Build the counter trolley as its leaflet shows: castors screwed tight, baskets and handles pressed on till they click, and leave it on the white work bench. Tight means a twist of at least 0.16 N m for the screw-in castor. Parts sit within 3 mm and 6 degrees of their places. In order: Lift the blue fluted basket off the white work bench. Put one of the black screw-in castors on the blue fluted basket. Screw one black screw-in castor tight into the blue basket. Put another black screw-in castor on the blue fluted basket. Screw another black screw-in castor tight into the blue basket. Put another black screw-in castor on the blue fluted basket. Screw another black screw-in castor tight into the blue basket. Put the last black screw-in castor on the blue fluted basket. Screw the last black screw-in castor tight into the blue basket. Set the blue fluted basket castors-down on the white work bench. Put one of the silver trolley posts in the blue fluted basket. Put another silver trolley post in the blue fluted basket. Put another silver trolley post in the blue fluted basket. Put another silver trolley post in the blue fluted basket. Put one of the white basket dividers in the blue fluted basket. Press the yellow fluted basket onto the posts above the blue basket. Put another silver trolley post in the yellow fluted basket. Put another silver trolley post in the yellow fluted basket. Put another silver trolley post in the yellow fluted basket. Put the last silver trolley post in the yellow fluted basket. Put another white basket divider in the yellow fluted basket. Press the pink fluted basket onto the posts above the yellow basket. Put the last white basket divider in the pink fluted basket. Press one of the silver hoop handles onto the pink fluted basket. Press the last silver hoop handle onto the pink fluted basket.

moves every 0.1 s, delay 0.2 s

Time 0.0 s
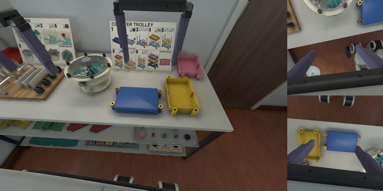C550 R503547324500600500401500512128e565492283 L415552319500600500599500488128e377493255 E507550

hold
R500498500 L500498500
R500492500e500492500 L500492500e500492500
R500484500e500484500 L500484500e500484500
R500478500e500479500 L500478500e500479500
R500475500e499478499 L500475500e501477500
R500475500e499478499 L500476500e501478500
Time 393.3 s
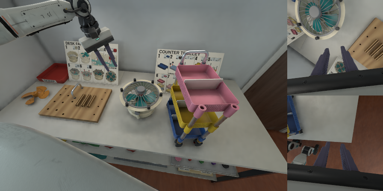C548 R635566296500600500598500478032e625513223 L454585377519598509418521446037e396525312 E523548

L453523508503514505500
L452525508503514505500
L452525508503514505500
L453525508503514505500
L453525508503514505500
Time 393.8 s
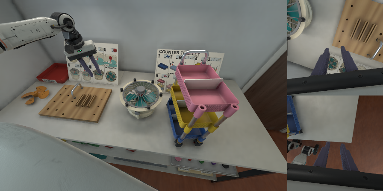C548 R635566296500600500598500478032e625513223 L427599381512599511405515472037e388530306 E523548

L453524508502513505500
L453524508502512505500
L453525508502512505500
L454524507502511505500
L457522507502510504500
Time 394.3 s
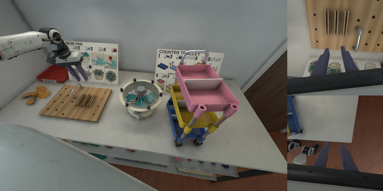C548 R635566296500600500598500478032e625513223 L401613385506599512400507497037e385534304 E523548

L465518506501508503500
L476513505501506503500
L486507503
hold
L499500500
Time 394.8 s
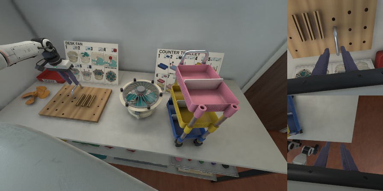C548 R635566296500600500598500478032e625513223 L382623388502599514401501513037e388539306 E523548

hold
hold
L500505500e502498504
L499511501
L499518501
L500523500
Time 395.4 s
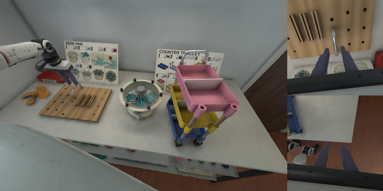C548 R635566296500600500598500478032e625513223 L381624388502599514401500512037e388539307 E523548

L500519501500501500500
L500512500
L501506500
hold
hold
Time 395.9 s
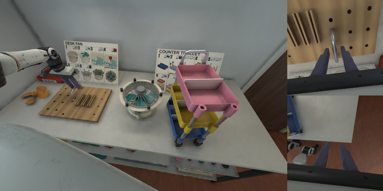C548 R635566296500600500598500478032e625513223 L381633389502599514401500513037e391543309 E523548

L499500500
hold
L500500500500500500464
hold
hold
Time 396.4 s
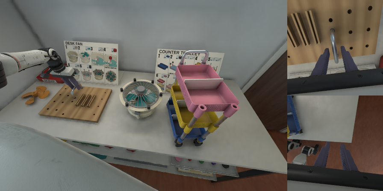C548 R635566296500600500598500478032e625513223 L381634389502599514401500513037e392543309 E523548

hold
hold
hold
L500499500
L500493500
L500484500
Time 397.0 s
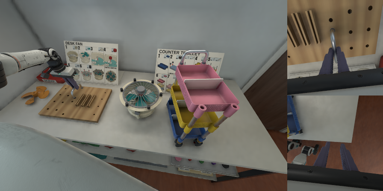C548 R635566296500600500598500478032e625513223 L381634389502599514401500513012e392543309 E523548

L504471498500502500500
L509460495500505500500
L517455491499506501500
L525457487499507501500
L531461484499508500500
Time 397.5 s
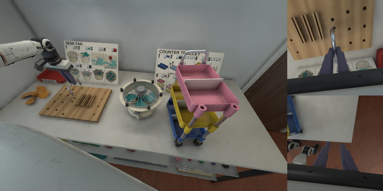C548 R635566296500600500598500478032e625513223 L384619387502599514402500518012e387538305 E523548

L535464482498508499500
L538468481498509500500
L540471480499509500500
L541472479499509500500
L542474479498510499500
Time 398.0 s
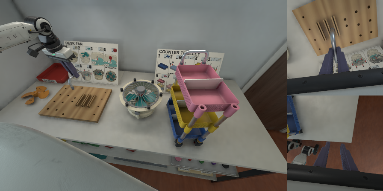C548 R635566296500600500598500478032e625513223 L402599378503599513406498533012e380532298 E523548

L543476479498510499500
L544477478499511500500e504492504
L545478477499511500500e507490508
L545479477498510500500e509491510
L544480478498510500500e511489511
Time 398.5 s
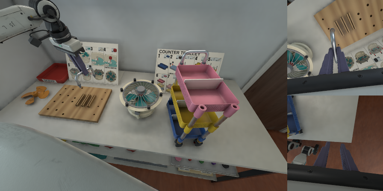C548 R635566296500600500598500478032e625513223 L426585366505599511414498551012e380530297 E523548

L544480478499511499500
L545481477499511499500
L545482477499511499500
L545482478499511499500
L545483478499511500500
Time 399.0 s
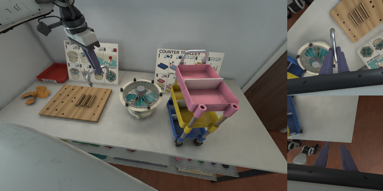C548 R635566296500600500598500478032e625513223 L450574354507599508426499567012e386524303 E523548

L545483477500511500500
L545483477500511499500e526482514
L545484477500511499500
L545484477500511499500
L545484477499511499500
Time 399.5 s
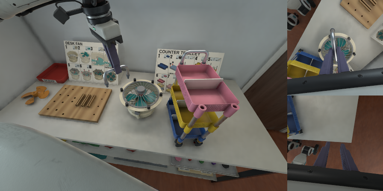C548 R635566296500600500598500478032e624513223 L475564341508599507441500581012e399516312 E523548

L546484477499510499500
L546485477500510499500e538483508
L545485477500510499500e538482505
L546485477500510499500
L546485477500510499500
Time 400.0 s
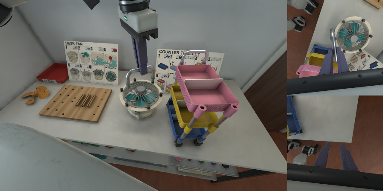C548 R635566296500600500598500478032e624513223 L501556328510599504459500591012e419507318 E523548

L546486478500510499500
L546487477500510498500
L546488476500509498500
L546488477501508499500
L546490477501508499500
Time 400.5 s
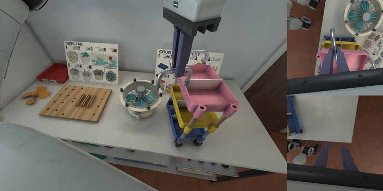C548 R635567296500600500598500478032e625513223 L526548315512599502477501597012e443500319 E523548

L547492477500508498500e543492483
L545496478500508498500
L540501479501507499500
L527507486501504499500
L514510493500502499500
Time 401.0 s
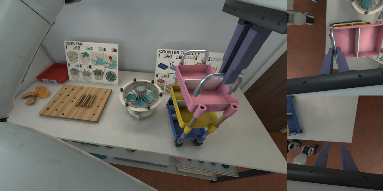C548 R635566296500600500598500478032e624513223 L551544303513599501492500600012e468495311 E523548

L505507498
L501502500500501499500
hold
hold
L499504501
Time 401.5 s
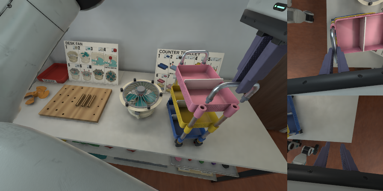C548 R635566296500600500598500478032e624513223 L557547300514599501496500600012e475497308 E523548

L499509501
L500513501
L500513500
L500511500
L500509500
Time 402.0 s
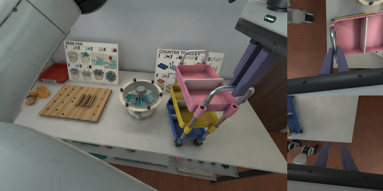C548 R635566296500600500598500478032e625513223 L557551300514599501496500600012e475498310 E523548

L500508500
L500507501
L500506501
L500505500
hold
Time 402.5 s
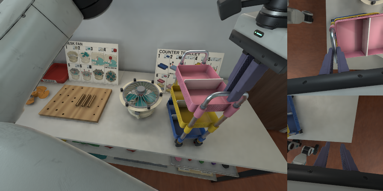C548 R635566296500600500598500478032e625513223 L557556300514599500496500600012e475501311 E523548

hold
L501504500
L500505501
L500507501
L500508501
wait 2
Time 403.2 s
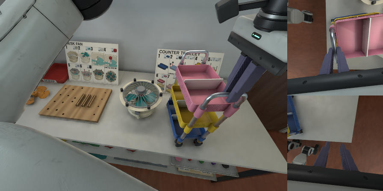C548 R635566296500600501598500478032e625513223 L557556300514599501496500600012e474501312 E523548

L500508501
L500509501
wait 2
L500508501
L500506501
L500503501
L499500500
L499499500
L499497500
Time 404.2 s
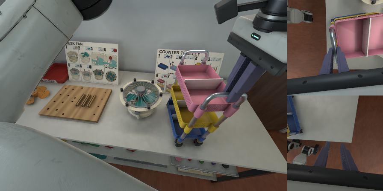C548 R635566296500600500598500478032e625513223 L557556300515599501496500600012e474501312 E523548

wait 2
L500498500
L500499500500500501500
L499500500
L499500501
hold
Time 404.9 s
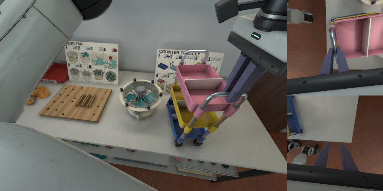C548 R635566296500600500598500478032e624513223 L557556300514599500496500600012e474501311 E523548

hold
L499500501500500501521
hold
hold
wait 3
L500500499
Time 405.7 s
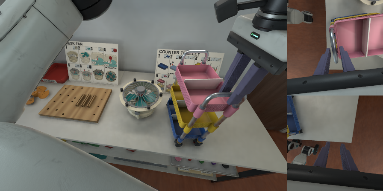C548 R635566296500600500598500478032e625513223 L557556301514599500496500600033e474501312 E523548

L500494499
L500486502
L499481513500500502500
L499481526500500503500
L498488539500500505500
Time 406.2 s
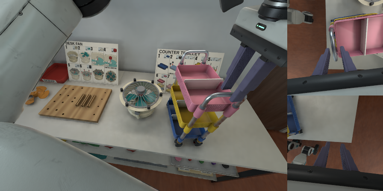C548 R635566296500600500598500478032e625513223 L557552302513599500496500600033e474500311 E523548

L497497548500500507500
L497508548500500507500
L497518543500500506500
L498529528501500504500
L499538513
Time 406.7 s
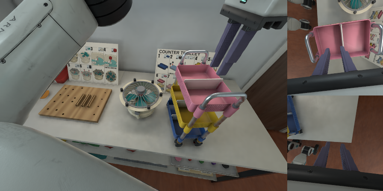C548 R635566296500600500598500478032e624513223 L555550324502600499496501600033e482502307 E523548

L500539505
L500535502
L500531500
L500527500
L500520500
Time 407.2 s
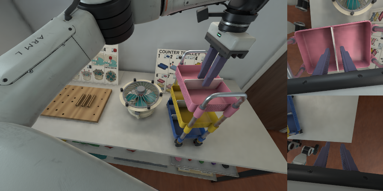C548 R635566296500600500598500478032e625513223 L554569330500600500496500600033e483511311 E523548

L500513500
L501510500
L500508500
L500511500
L500513500
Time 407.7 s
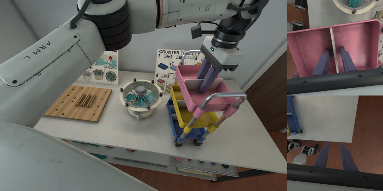C548 R635566296500600501598500478032e625513223 L555577330500600500496500600032e482516314 E523548

L500515500
L500516500
L500517500
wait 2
L500509500
L500500500
L500485500
L500468500
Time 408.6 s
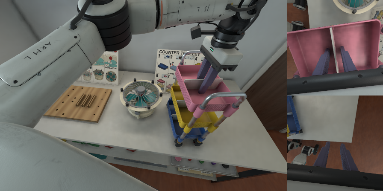C548 R635566296500600501598500478032e625513223 L555577330500600500496500600032e482516314 E523548

L497456500
L491456500
L476470502
L460487504
L452500505e449493521
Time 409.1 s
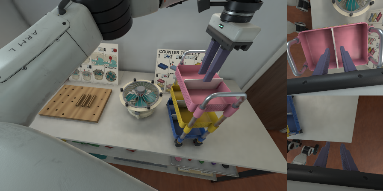C548 R635566296500600500598500478032e624513223 L553560330500600500496500600033e482508311 E523548

L452509504
L453515503
L453517504
L453518504
L454518504
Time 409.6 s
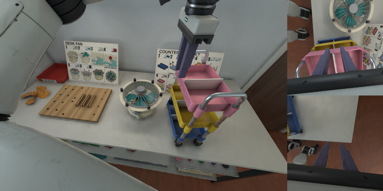C548 R635566296500600500598500478032e624513223 L529560332500600501496499600033e455505320 E523548

L457516503
L461515503
L472511503
L483507502
L492503500
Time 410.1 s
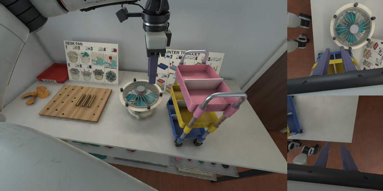C548 R635566296500600500598500478032e625513223 L504569334501600501496499600033e430511323 E523548

hold
hold
hold
hold
hold
L501500500
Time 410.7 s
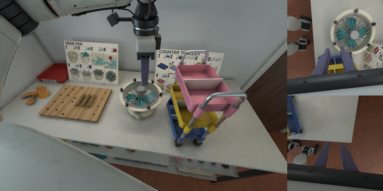C548 R635566296500600500598500478032e625513223 L500571334500600500496500600033e426513323 E523548

hold
hold
hold
hold
hold
hold
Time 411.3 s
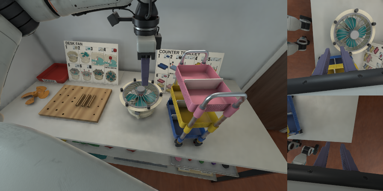C548 R635566296500600500598500478032e625513223 L500571334500600500496500600033e426512323 E523548

hold
hold
hold
hold
hold
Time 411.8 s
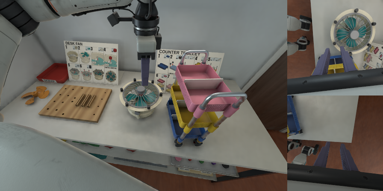C548 R635566296500600500598500478032e625513223 L500571334500600500496500600033e426512323 E523548

done
